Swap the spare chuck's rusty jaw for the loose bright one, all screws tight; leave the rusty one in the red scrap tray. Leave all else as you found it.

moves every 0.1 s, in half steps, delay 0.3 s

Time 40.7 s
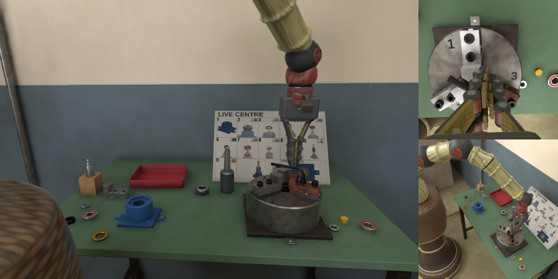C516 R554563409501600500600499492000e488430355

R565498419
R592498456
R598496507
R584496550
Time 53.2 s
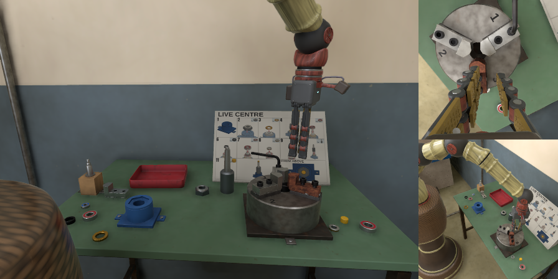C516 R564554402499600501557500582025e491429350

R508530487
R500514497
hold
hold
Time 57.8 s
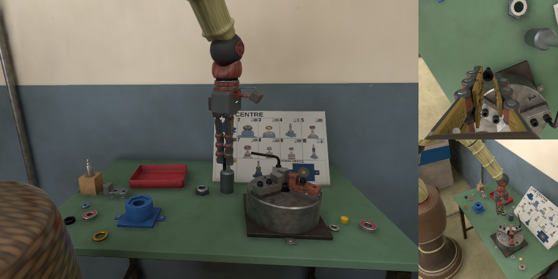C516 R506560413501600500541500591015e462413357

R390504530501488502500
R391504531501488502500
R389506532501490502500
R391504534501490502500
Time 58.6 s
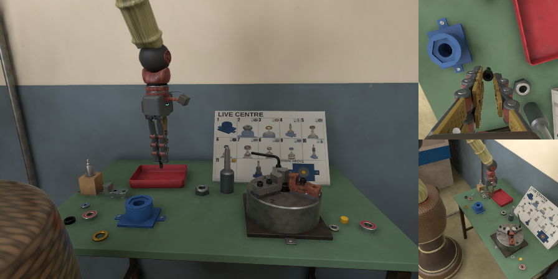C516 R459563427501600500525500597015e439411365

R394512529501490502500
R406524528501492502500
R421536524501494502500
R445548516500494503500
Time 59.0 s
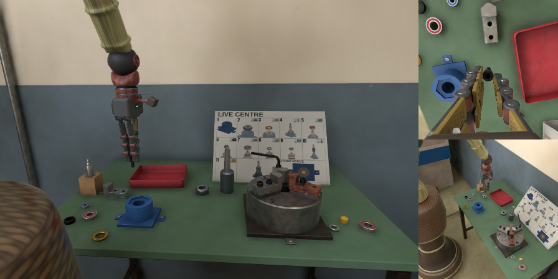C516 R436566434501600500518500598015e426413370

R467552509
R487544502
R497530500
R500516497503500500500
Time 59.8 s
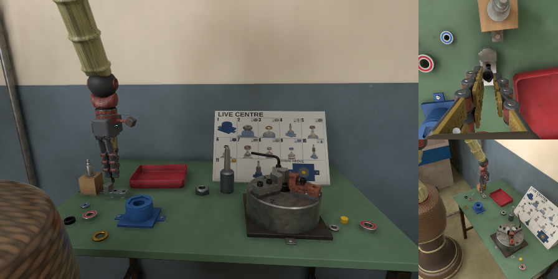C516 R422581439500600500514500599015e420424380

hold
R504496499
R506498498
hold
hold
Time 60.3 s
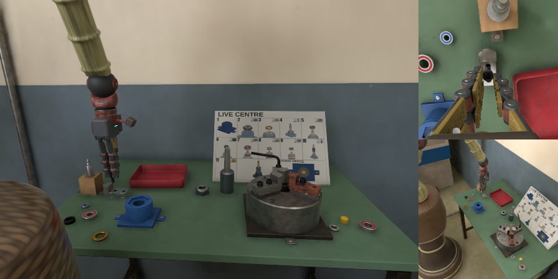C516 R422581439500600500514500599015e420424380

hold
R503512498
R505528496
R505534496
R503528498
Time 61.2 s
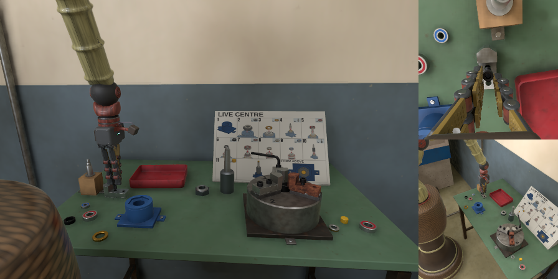C516 R423589438500600500514500599015e421429383

R500500500
R503500500
R502500499
R500500497
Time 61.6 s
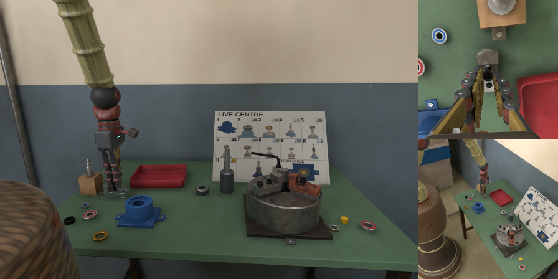C516 R423589438500600500514500599015e420430384

hold
hold
hold
R503502498
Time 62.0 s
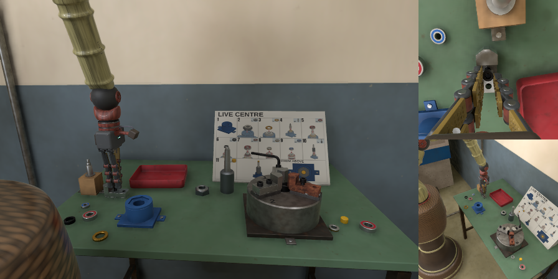C516 R423590438500600500514500599015e420431384

R503506498
R500506497
R500504497500500500511
hold
R502498499
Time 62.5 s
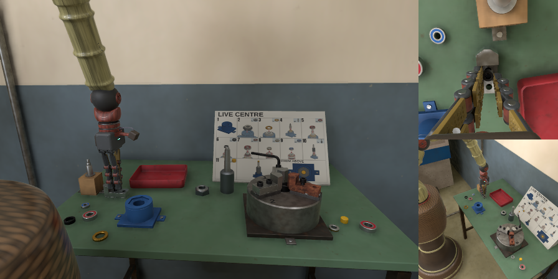C516 R423592438500600500514500599015e421432385

hold
hold
hold
R500494497
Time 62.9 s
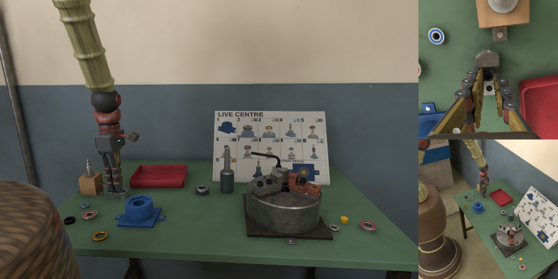C516 R423592438500600500514500599017e421432385

R500480497
R500462497
R502436499
R505418496
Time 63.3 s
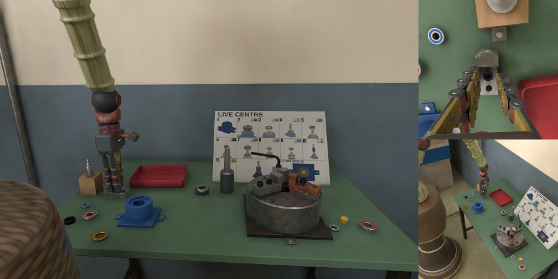C516 R423592438500600500514500599026e420431385

R515410494500504500500
R532416489500506500500
R558434481498508501500
R584454475498510501500
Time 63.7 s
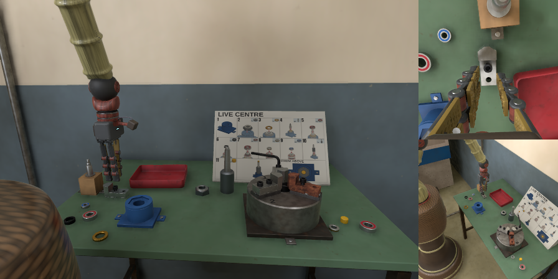C516 R424578438500600500514499599026e421420377

R600476470500510500500
R607488470500510500500
R608494467499512498500
R606494468499512498500
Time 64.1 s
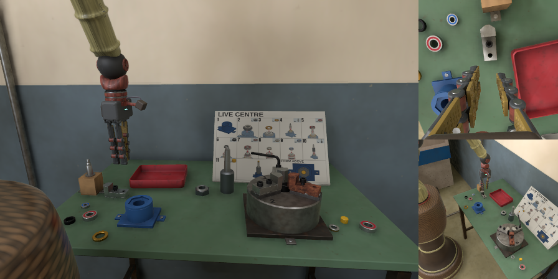C516 R437566434500600501521500598026e429413369

R605494467499510498500
R608494467499510498500
R608496467500510497500
R608496467500512497500
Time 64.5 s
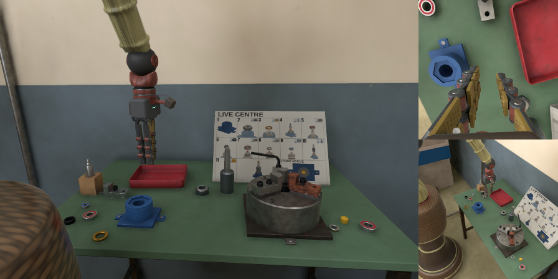C516 R460565428499600500529500596026e441413365

R607494470499512498500
R607494470499510498500
R606496468499510498500
R605494467500512497500
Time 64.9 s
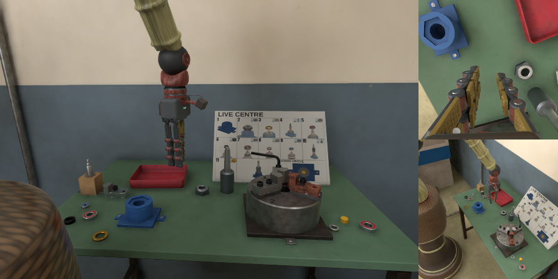C516 R483564421499600500537500593026e453414362

R603494468500512497500
R603494468500510497500
R605494470500510497500
R603494468499512498500
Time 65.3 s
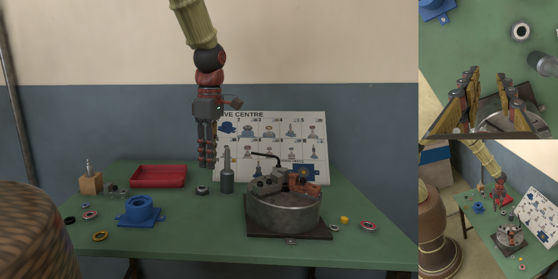C516 R506564415499600500544500590026e465417358

R602494469499510498500
R603494471499510498500
R602494469500508497500
R602494469500506497500
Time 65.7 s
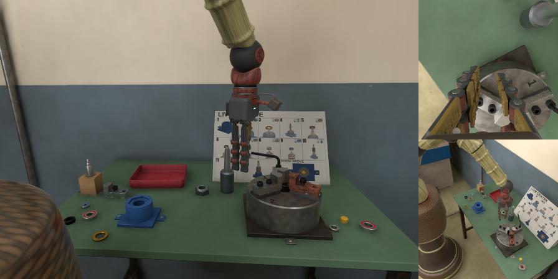C516 R532563407499600500552500585026e476422354

R595492470500504497500
R584494472499504498500
R561494482
R536496488
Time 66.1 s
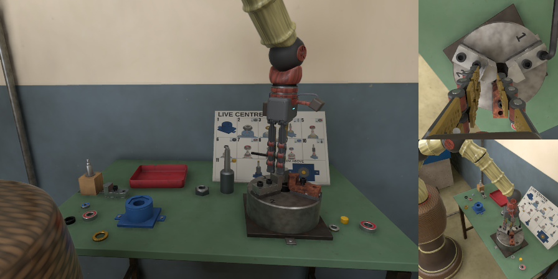C516 R554563401499600500556500583026e488428351

R514494495
hold
R496496498502500499500
hold
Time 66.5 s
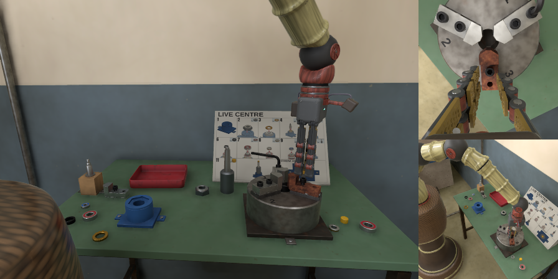C516 R564562399500600500557501582026e492432350

hold
hold
hold
hold
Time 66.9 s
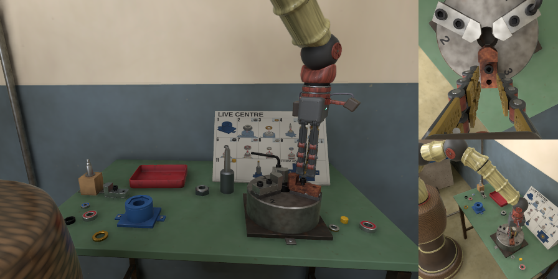C516 R564562398500600500557500582026e492432349

R494494499
hold
R494496499
hold
hold
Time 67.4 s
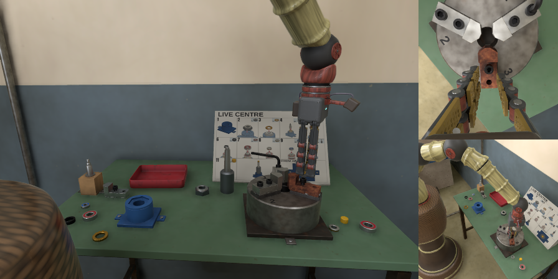C516 R563562399500600500557500582026e492432349

R499504498
R499514498
R497522500
R497524500
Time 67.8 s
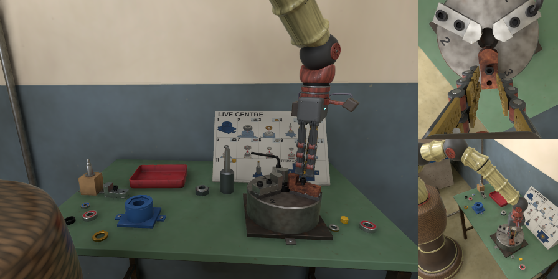C516 R563563399500600500557500582026e492432350

R497520500
R496516498
R497506500500500500484
Re509502508
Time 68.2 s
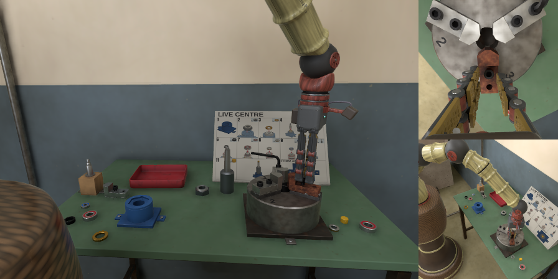C516 R563568399500600500557500582026e494435351

hold
hold
hold
hold
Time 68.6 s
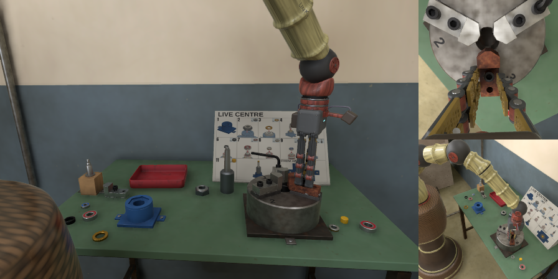C516 R563569399500600500557500582024e494436351

hold
hold
R496496498500500500494
hold
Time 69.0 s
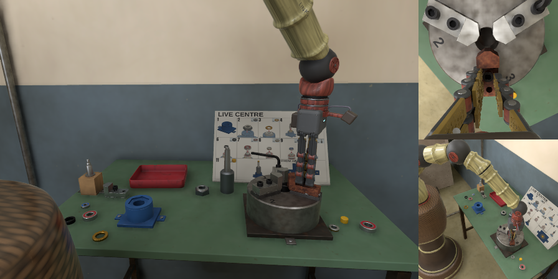C516 R563569399500600500557500582015e494436351

hold
hold
hold
hold
R496480498
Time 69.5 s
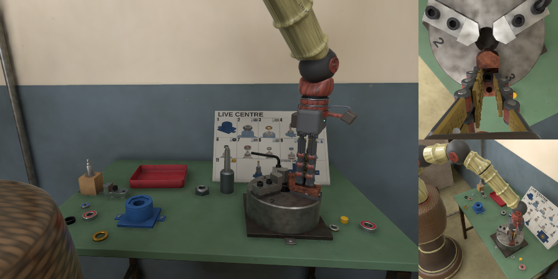C516 R563569399500600500557500582015e494436351

R496460498
R492432499
R482414503
R457418509500498500500
R432436518500494500500
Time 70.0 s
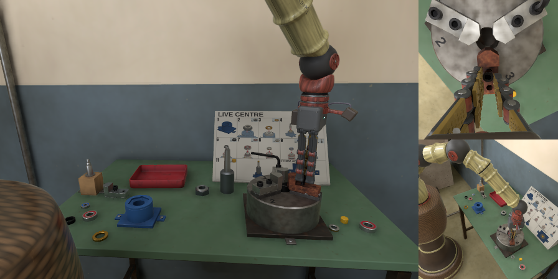C516 R563565399500600500557500582015e492431350

R407460526500494500500
R397478529498492501500
R391492528498492501500
R393496530501490502500
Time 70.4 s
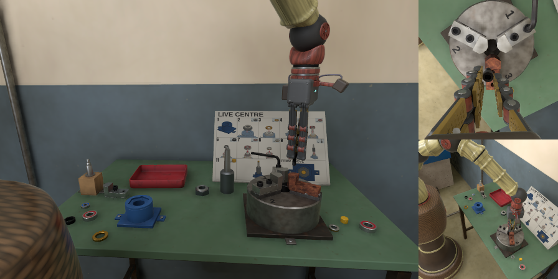C516 R553550402501600500555499584015e481419349

R391496528501490502500
R391494528501490502500
R390496530501490502500
R391496531501490502500
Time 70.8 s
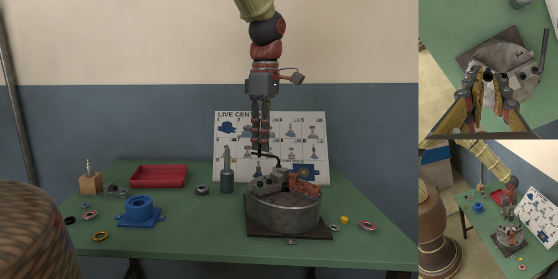C516 R530549409501600500549499587015e469412351

R390496530498490501500
R391496528498490501500
R393496530501490502500
R393498530501490502500
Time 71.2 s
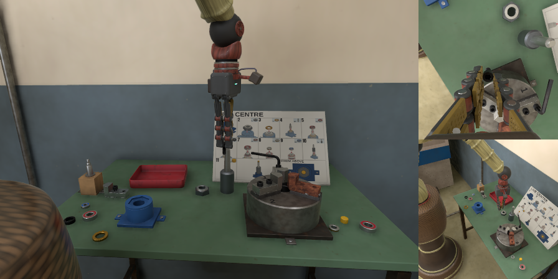C516 R506548415501600500543500591015e457408353

R391496528501488502500
R390496530500488503500
R390496530500490503500
R393498530501490502500
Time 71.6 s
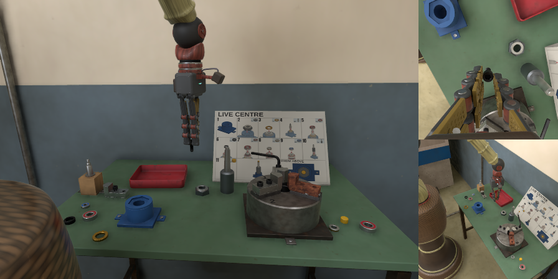C516 R483548422501600500535500594015e446405356

R393498530501490502500
R394498529501490502500
R394506529501490502500
R399518528501490502500
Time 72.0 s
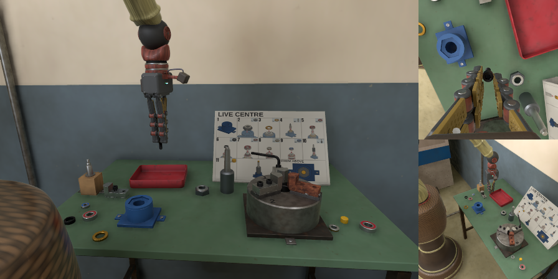C516 R457548429501600500527500596015e435404358

R413538524500488503500
R434558519500488503500
R463576510501492502500
R485584504503494500500
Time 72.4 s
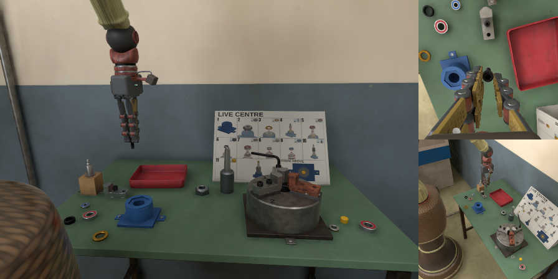C516 R437551435501600500520500598015e425407364

R499586498
R503580498501498502500
R504560499
R503538498
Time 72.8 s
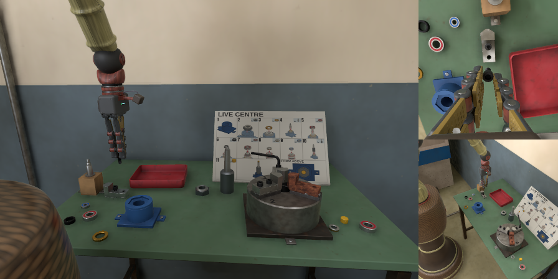C516 R430568437501600499514501599015e423417374

R503516498
hold
hold
hold
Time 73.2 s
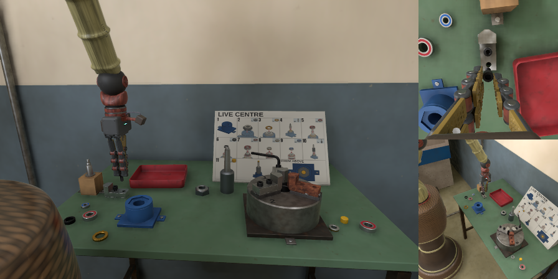C516 R430580437500600499514501599015e424424379

R502498499
hold
R503498498
R505498496
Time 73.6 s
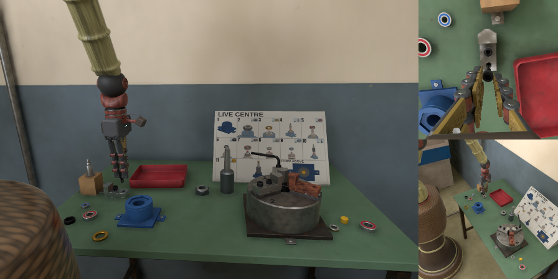C516 R430581437500600500514500599015e424424379

hold
hold
hold
R502512499
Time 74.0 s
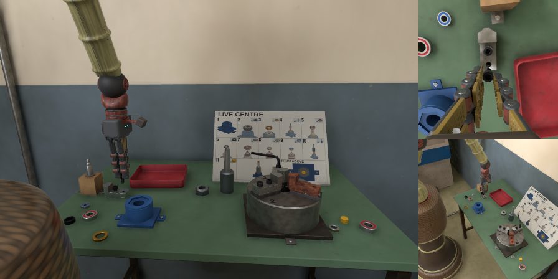C516 R430581437500600500514500599015e425424379

R502528499
R502534499
R502530499
R502518496
R502508496
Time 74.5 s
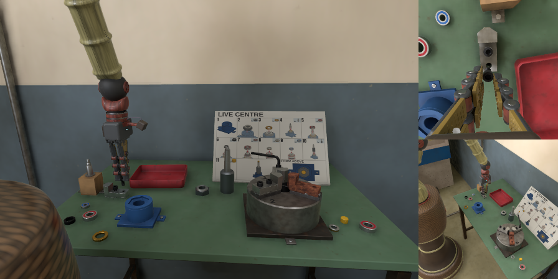C516 R430585437500600500514500599015e425428382

R500500497
R499500498
hold
R502500499
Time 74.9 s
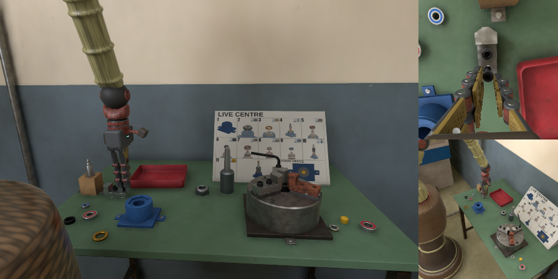C516 R431589437500600500514500599015e425430383

R503500498
R503500498
hold
R500498497
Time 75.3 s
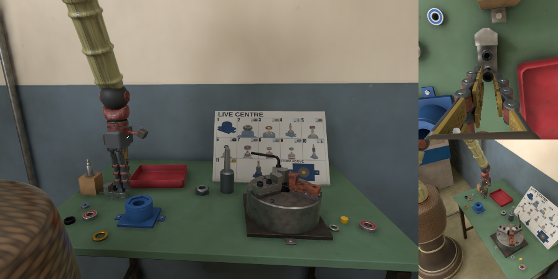C516 R430590437500600500514500599015e425431383

hold
hold
hold
hold
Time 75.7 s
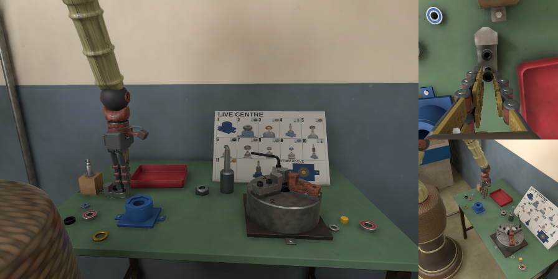C516 R430591437500600500514500599015e425431384

Re502496516
R502494499
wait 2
R500502497
R500506497
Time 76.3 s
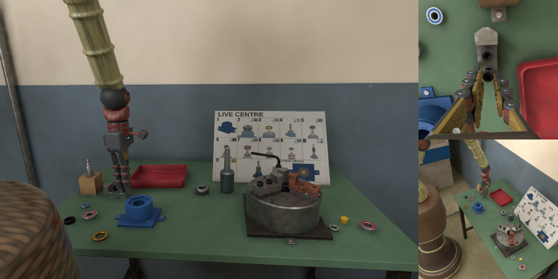C516 R430590437500600500514500599015e425430384

R500506497
R502504499501500502511
hold
hold
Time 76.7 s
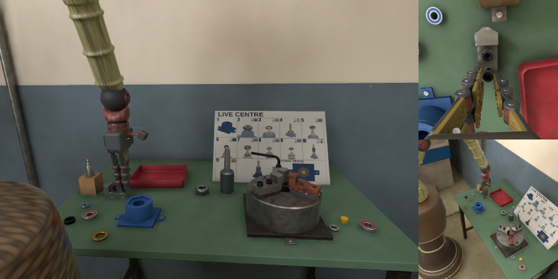C516 R430592437500600500514500599015e425431385

hold
hold
hold
R500494497
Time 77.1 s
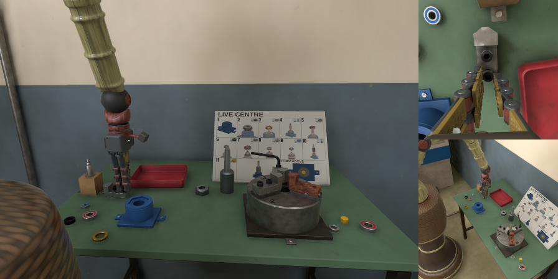C516 R430592437500600500514500599020e425432385

R500480497
R502462496
R503438498502502499500
R509420496
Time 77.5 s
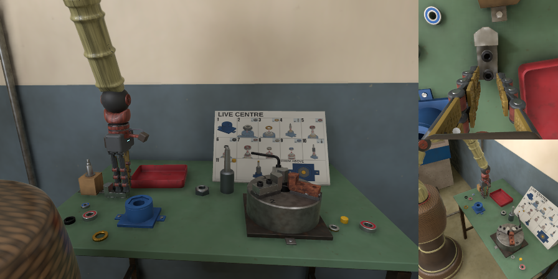C516 R430592437500600500514500599026e425430384

R526414491500504500500
R546424485498506501500
R573446478498508501500
R594468472498510501517
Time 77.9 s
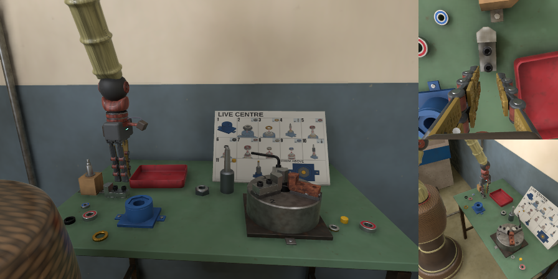C516 R432578437500600501515499599026e426420376

R605482470499512498500
R606490468499512498500
R605492467499512498500
R605492467500512500500
